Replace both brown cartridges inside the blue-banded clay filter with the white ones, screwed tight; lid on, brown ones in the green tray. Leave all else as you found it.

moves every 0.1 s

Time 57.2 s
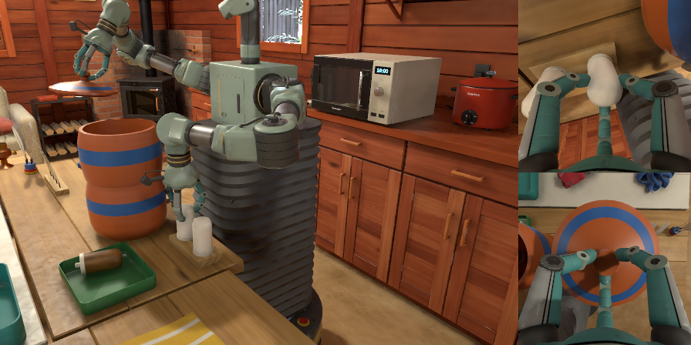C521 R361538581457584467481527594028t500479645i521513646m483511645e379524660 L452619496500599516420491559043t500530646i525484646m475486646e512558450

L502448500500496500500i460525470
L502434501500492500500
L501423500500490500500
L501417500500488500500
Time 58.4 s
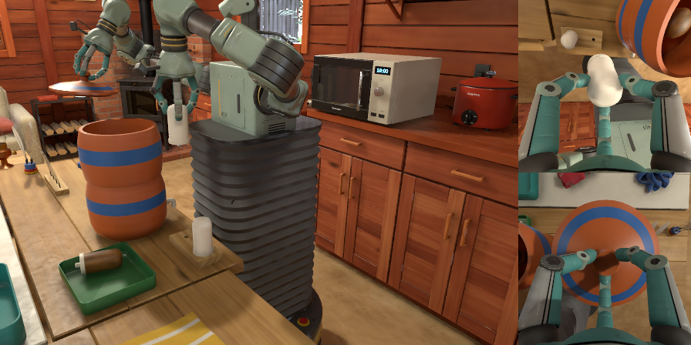C521 R362538581457584467481527594028t500479645i521513646m483511645e379524660 L452551496495599515405491529043t500530646i525484646m475485646e511518456

L465445527500484500500
L448467539500484500500
L437485546500485500500
L432495549500485500500
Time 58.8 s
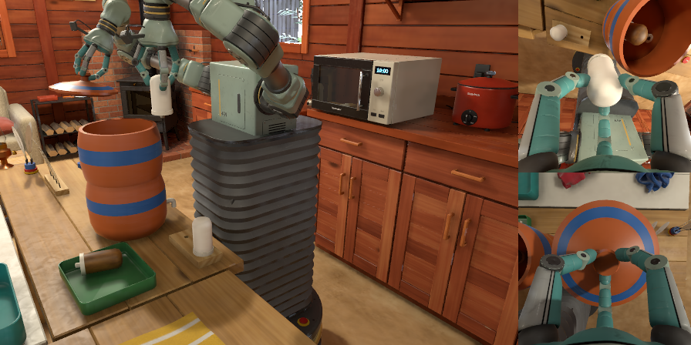C521 R362538581457584467481527594028t500479645i521513646m483511645e379524660 L438534506493599513401491510043t500529645i525484646m475485646e496507466

L431499549500486501500
L432500549500486501500
L434500548500486501500
L439505545500487501500
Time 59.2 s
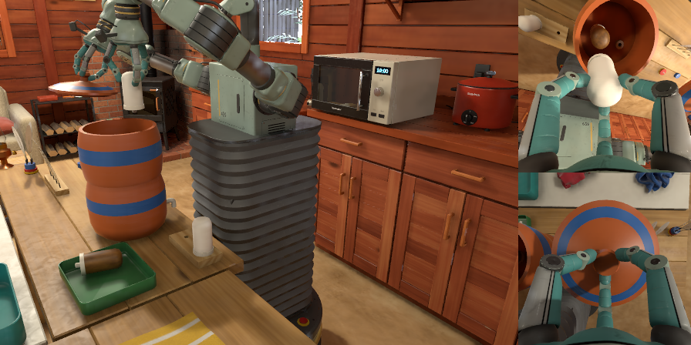C521 R361538581457584467481527594028t500479645i521513646m483511645e379524660 L415534521491599512400492495043t500529645i525484646m475485646e475504479

L447512539500489501500
L461522529500492501500
L477529517
L491528507
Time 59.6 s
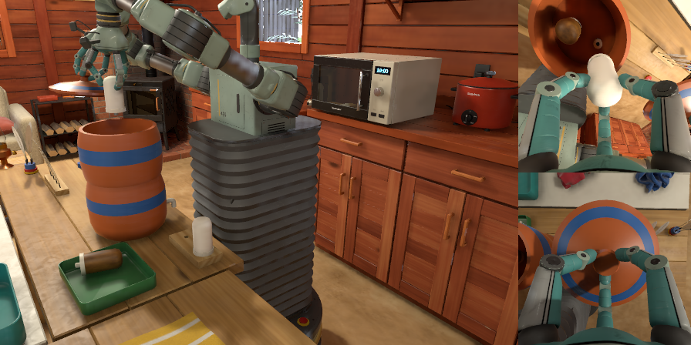C521 R361538582457584467481527594028t500479645i521513646m483511645e379524660 L400540532490599511402492485043t500529645i525484646m475485646e463507490

L499518502
L502508500
hold
hold
